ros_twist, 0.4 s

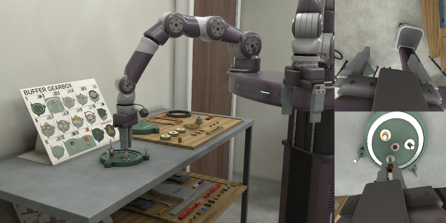R 543 -215 68, -1 0 -100, -76 -64 0, 14. L 248 341 274, 0 0 -100, 0 -100 0, 94. Base. Camera 980 1118 483, -40 -89 -20, -91 41 1

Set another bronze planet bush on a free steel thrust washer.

right_twist: {linear: {x: -0.001, y: -0.001, z: -0.018}, angular: {x: 0.00, y: 0.00, z: 0.00}}
right_gripper: {position: 0.000}
left_twist: {linear: {x: 0.001, y: 0.000, z: 0.000}, angular: {x: 0.00, y: 0.00, z: 0.00}}
left_gripper: {position: 0.094}
cmd_vel: {linear: {x: 0.000, y: 0.000}, angular: {z: 0.000}}
